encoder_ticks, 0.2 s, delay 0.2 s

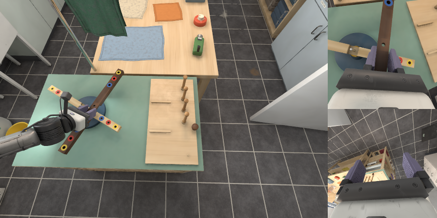R joints 125 24 61 122 -115 -84 129, 38 -608 479, 7 -12 -99, -97 20 -10, 94. L joints 59 75 -96 120 10 -27 -111, 467 330 134, 70 -30 -64, -39 -92 0, 30. Torso joints 753. Base. Head 2 66. Camera 219 2 739, 41 1 -91, 3 -100 0
3467,2326,2745,3436,739,1090,3511,94,2715,2903,959,3410,2166,1739,781,30,753,0,0,2048,2070,2799

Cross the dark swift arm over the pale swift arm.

3467,2326,2745,3436,740,1091,3511,94,2803,2968,862,3320,2322,1929,591,0,753,0,0,2048,2070,2799
